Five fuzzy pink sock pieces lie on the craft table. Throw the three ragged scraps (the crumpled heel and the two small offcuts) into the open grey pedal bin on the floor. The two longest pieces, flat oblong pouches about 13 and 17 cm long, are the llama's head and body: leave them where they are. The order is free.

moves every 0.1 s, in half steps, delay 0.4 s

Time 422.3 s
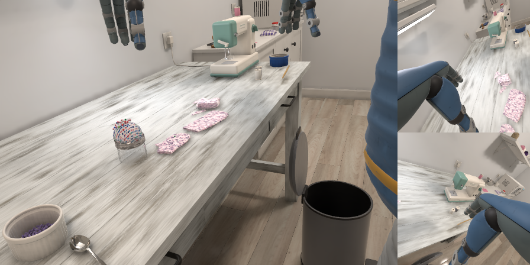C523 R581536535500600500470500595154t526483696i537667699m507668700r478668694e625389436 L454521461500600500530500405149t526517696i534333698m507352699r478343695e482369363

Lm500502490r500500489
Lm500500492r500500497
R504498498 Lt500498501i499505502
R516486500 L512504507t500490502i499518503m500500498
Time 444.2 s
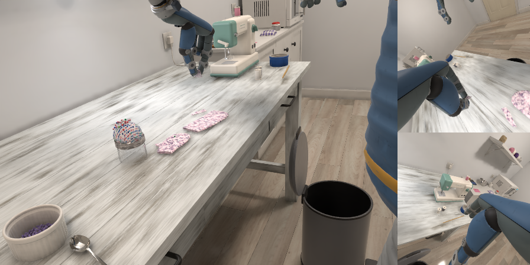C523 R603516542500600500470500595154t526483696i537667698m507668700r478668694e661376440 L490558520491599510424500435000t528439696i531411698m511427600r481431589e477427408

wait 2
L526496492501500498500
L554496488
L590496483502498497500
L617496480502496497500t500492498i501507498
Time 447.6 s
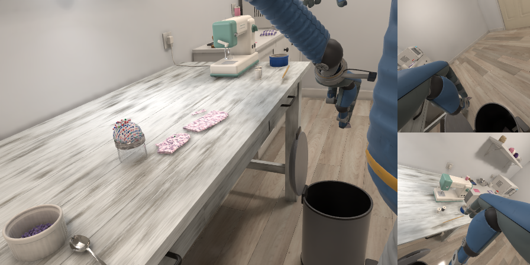C523 R603516542500600500470500595154t526483696i537667698m507668700r478668694e661377440 L612613501506599514441515420000t528439697i531413699m511427601r481431590e515476426

L499650494506494494500
L496644495506494494500t501476491i503522491
L493622493t501485495i502513495m500502504r501502503
L490598489507494497500t499502499i499497499m499500507r501504510
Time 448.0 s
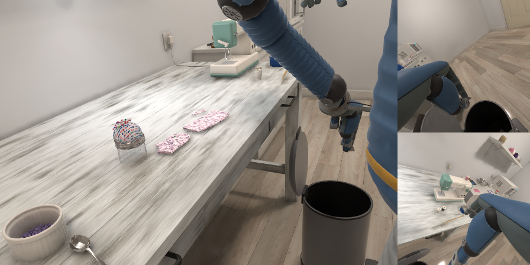C523 R603516542500600500470500595154t526483696i537667698m507668700r478668694e661376440 L616636501509599515444517419000t528439697i531413699m511427601r481431590e521500420

L488562488t499513501i498485501m499502515r500501511
Lt499516501i497484501m500501509r500502513
Lt499514501i498486501m500500505
Lt500505500i499495500m500500504
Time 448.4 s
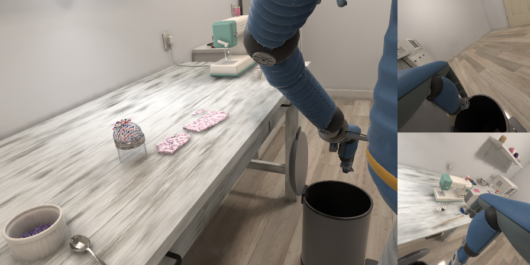C523 R603516542500600500470500595154t526483696i537667698m507668700r478668694e661377440 L617657501511598515446519418000t527439697i531412699m511429603r481432592e532522409

Li500499500m500500504
L498496499
Li500501500m500500503
hold
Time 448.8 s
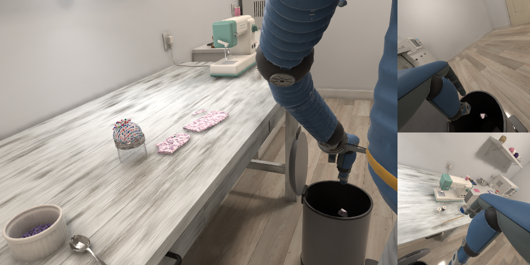C523 R603516542500600500470500595154t526483696i537667698m507668700r478668694e661377440 L616663500511598517447521417016t526454698i528396700m511429614r481435606e537531401

hold
L498470499500502500500
L498442499
L500402500499504502500e438414567
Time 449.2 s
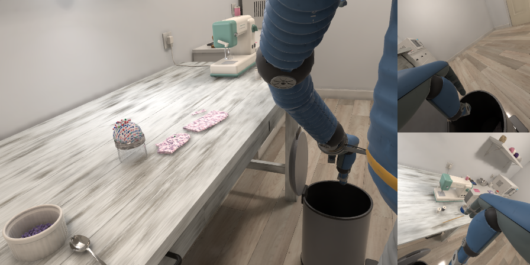C523 R603516542500600500470500595154t526483696i537667698m507668700r478668694e661377441 L616663500511598518448521417016t527454698i528396700m511430619r481435607e537532401

L498378499496506502500
L494362494493508503500
L490354494492508505500
L484350492492508505500e454336579
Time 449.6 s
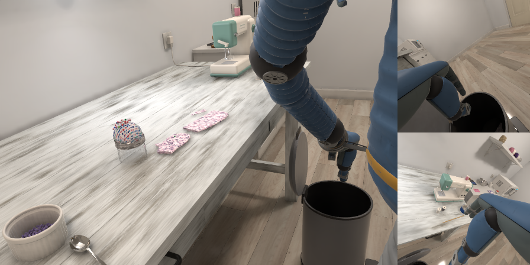C523 R603516542500600500470500595154t526483696i537667698m507668700r478668694e661377441 L616659501511598519447522418015t527454698i528396700m511430620r481435607e534530402

L479350492491510504500e462332570
L472350492491510504500e468330560
L469350493491512504500e474324550
L459350494491510506500e479322541
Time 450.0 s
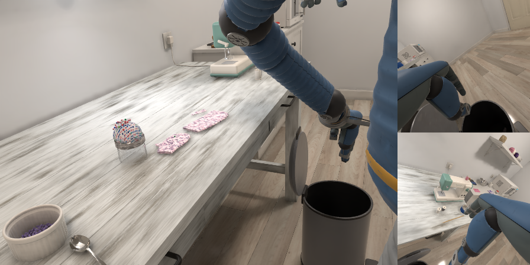C523 R603516542500600500470500595154t526483696i537667698m507668700r478668694e661377441 L616638501511598519445522419015t527454698i528396700m511430620r481435607e521512414

L452352494491510506500
L440356494491510506500
L429360494490512505500
L420366493491512504500
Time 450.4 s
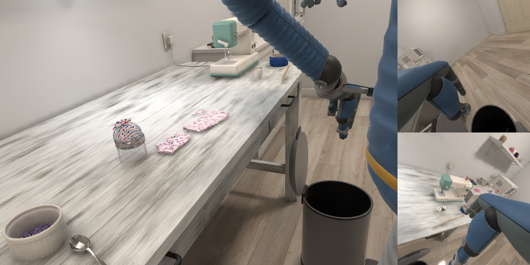C523 R603516542500600500470500595154t526483696i537667698m507668700r478668694e661377441 L612615500510598516441519421015t527454698i528396700m511430620r481435607e512488422

L408372493491512504500
L396380493492512505500
L388390492491512506500
L379400491491510506500
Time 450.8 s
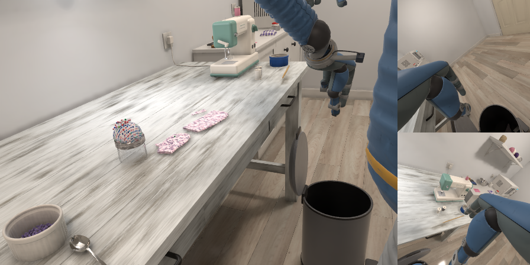C523 R603516542500600500470500595154t526483696i537667698m507668700r478668694e661376441 L604593500509599514437516424015t527454698i528396700m511430620r481435607e506463425

L371410492491510506500
L363422491491510506500
L355434491492510505500
L351444491492510505500
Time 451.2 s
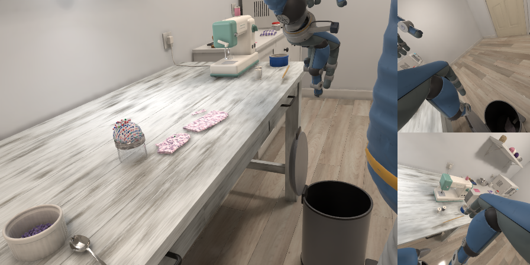C523 R603516542500600500470500595154t526483696i537667698m507668700r478668694e661376441 L589575499508599511432513428015t527454698i528396700m511430620r481435607e498440422

L349454490492510505500e461452460
L347462489492510505500e465464465
L345470489494508506500
L344478491494508506500
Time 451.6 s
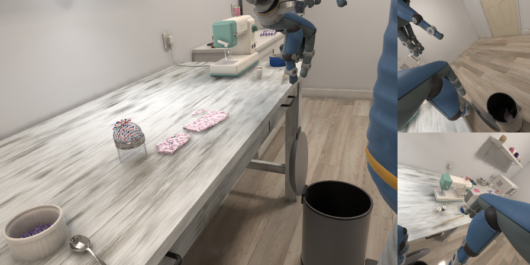C523 R603516542500600500470500595154t526483696i537667698m507668700r478668694e661376441 L568564498506599508428510431015t527454698i528396700m511430620r481435607e489425415

L342484490494508506500
L344490491494508506500
L342494490494508506500
L342496490494508506500e470520484
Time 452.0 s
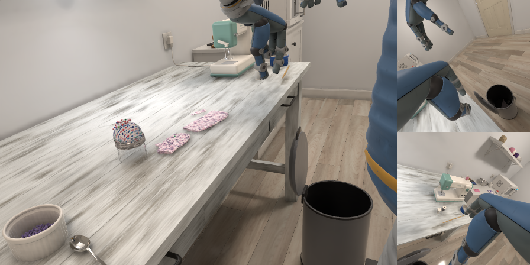C523 R603516542500600500470500595154t526483696i537667698m507668700r478668694e661377440 L545558496505600506424507435015t527454698i528396700m511430620r481435607e480418407

L343498488494508506500e472526488
L346498490e475530492
L354496490495506504500
L374496491497506505500
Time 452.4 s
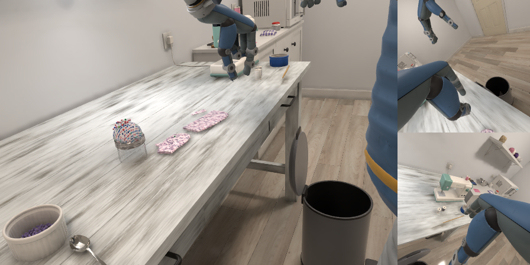C523 R603516542500600500470500595154t526483696i537667698m507668700r478668694e661377440 L522557495503600503421505439015t527454698i528396700m511430620r481435607e472418400

L402496492
L439498493
hold
L488496497498500503500
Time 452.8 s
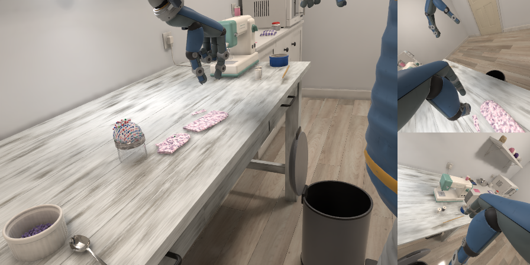C523 R603516542500600500470500595154t526483696i537667698m507668700r478668694e661377440 L498557494502600501419503442015t527454698i528396700m511430620r481435607e466420396

hold
hold
hold
L502516497
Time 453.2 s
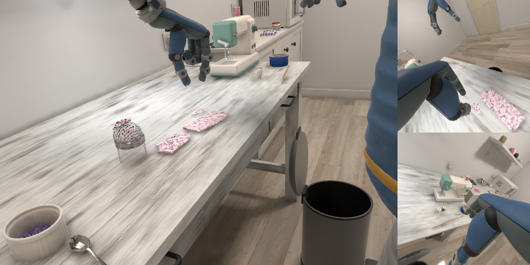C523 R603516542500600500470500595154t526483696i537667698m507668700r478668694e661377440 L488558493501600501418502443015t527454698i528396700m511430620r481435607e463423394

L503538495
L504570493
L504592493
L504602493
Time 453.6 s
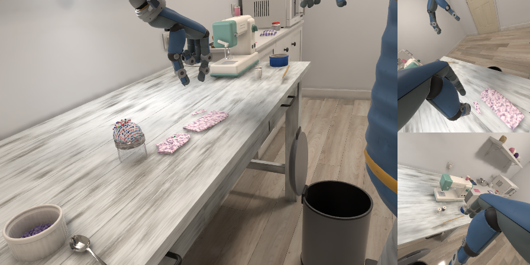C523 R603516542500600500470500595154t526483696i537667698m507668700r478668694e661377440 L488557493501600500418501443015t527454698i528396700m511430620r481435607e463423395

L505598491
L504580493
L504558493
L502534497
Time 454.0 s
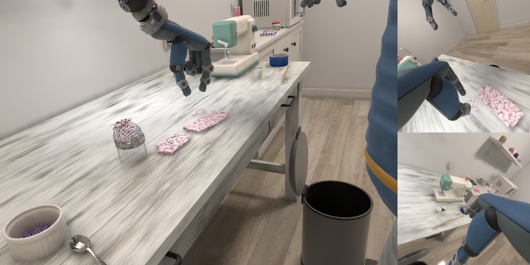C523 R603516542500600500470500595154t526483696i537667698m507668700r478668694e661377440 L488568492501600499418500443015t527454698i528396700m511430620r481435607e463429397

hold
hold
Lt500498500i500501500m500500499r500500499
Lt500494499i500505499m500500495r500500496
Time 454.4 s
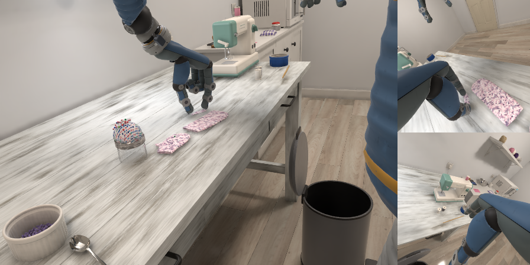C523 R603516542500600500470500595154t526483696i537667698m507668700r478668694e661376440 L488581492501600499417500444015t527454698i528396700m511430620r481435607e462439399

Lt501489498i501509498m500501495r500500495
L500502496t502482495i503517495m500501495r500500495
Lt502479494i503521494m500500495r500500495
Lt501483495m500500495r500500495
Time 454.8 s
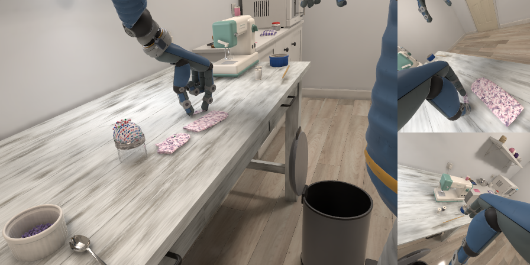C523 R603516542500600500470500595154t526483696i537667698m507668700r478668694e661377440 L489582492501600500418501443014t527453698i529398699m511430619r481435606e462441399

L502494497i502512496m500500495r500499496
L502482497t501485495i502514495m500500495r500499496
L501464498t501484495m500500495r500499496
L499436502i503515495m500500495r500499496
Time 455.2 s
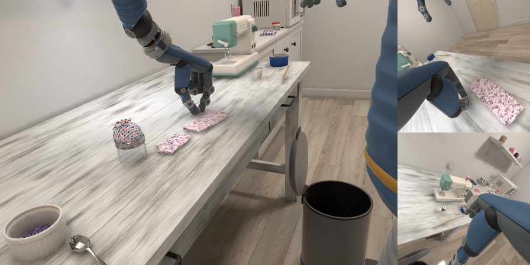C523 R603516542500600500470500595154t526483696i537667698m507668700r478668694e661377440 L488582492501600500418501443000t528439694i531412696m511430612r481435599e462441399

L497412505t501484495i503516495m500499496r500499496
L496394507t501483494i503517494m500499497r500498497e519438500
L496390507m500498498
L495402509t501482494i503517494
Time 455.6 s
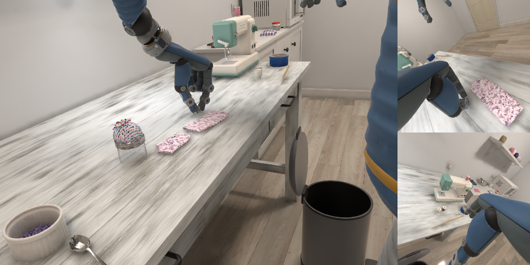C523 R603516542500600500470500595154t526483696i537667698m507668700r478668694e661377440 L488580492500600500418501443000t528438695i530411697m511430606r481434594e462440399

L498422508m500499499r500499499
L498450503
Lt500481493i502518493
Lt500480493i502519493
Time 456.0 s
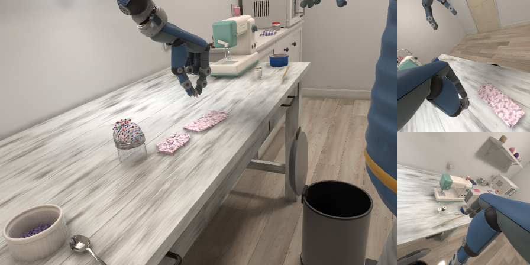C523 R603516542500600500470500595154t526483696i537667698m507668700r478668694e661377440 L487565493500600501418501443000t528439695i531412697m511428602r481432591e462430396

hold
hold
Lt501479493
hold
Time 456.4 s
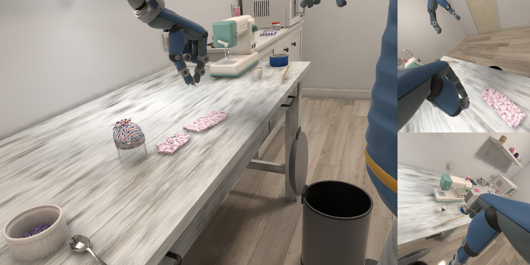C523 R603516542500600500470500595154t526483696i537667698m507668700r478668694e661377440 L487558494501600500418501443000t528439696i531412698m511428601r481431590e463423395

hold
Li503520492
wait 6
L507496497
L527496498502500501500
L554496500502498501500
L592496503504496500500
L622494504504496500500
L643496503507496500500
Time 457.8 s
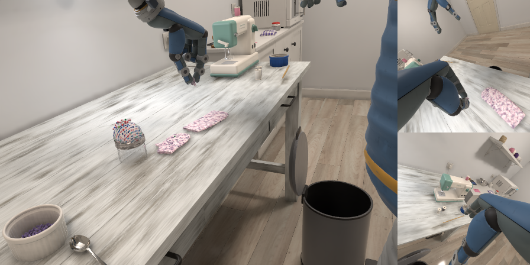C523 R603516542500600500470500595154t526483696i537667698m507668700r478668694e661377440 L487558494501600500418500443000t528438696i530412698m511428601r481431590e464423395

L652494504507496500500
L658494503507496500500
L659496504507496500500
L659500504508496498500
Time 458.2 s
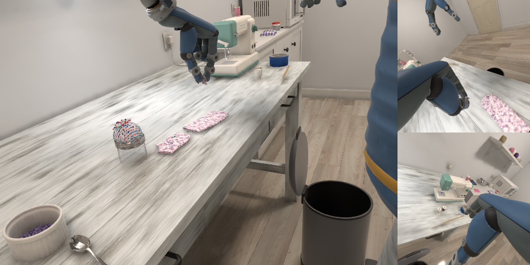C523 R603516542500600500470500595154t526483696i537667698m507668700r478668694e661377440 L498558494500600501419501442000t528438696i530412698m511428601r481431590e466421396

L659504504508496498500
L657510505508494498500
L657516505508494498500
L655526503509494496500
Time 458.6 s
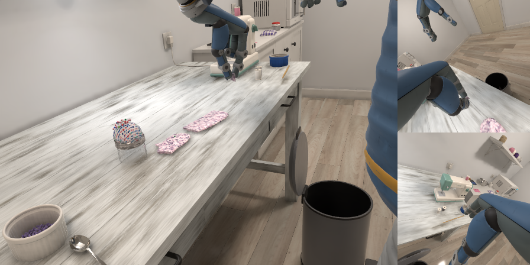C523 R603516542500600500470500595154t526483696i537667698m507668700r478668694e661377440 L521558496500600504420502440000t528438696i530412698m511428601r481431590e473416401

L653534502509496496500
L651542503509496496500
L646552503509494496500
L642564502509494496500e555596555
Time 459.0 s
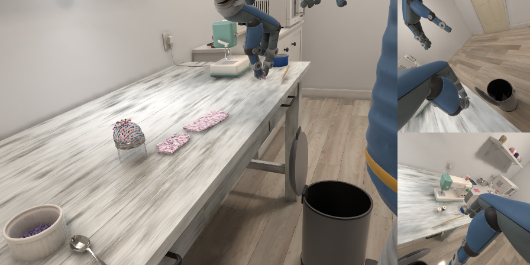C523 R603516542500600500470500595154t526483696i537667698m507668700r478668694e661377440 L545559497499600508422504437000t528438696i530412698m511428601r481431590e482416407

L637574502511494497500
L628586501511494497500
L618596502511494497500
L608608500512494496500
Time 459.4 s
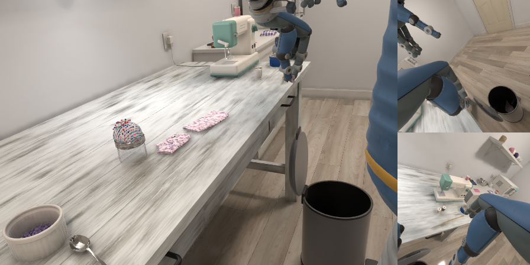C523 R603516542500600500470500595154t526483696i537667698m507668700r478668694e661377440 L567566499499599511424507435000t528438696i530412698m511428601r481431590e493422415

L599618500512494496500
L587626499512494496500
L575632499511494497500e538680507
L564640499511494497500
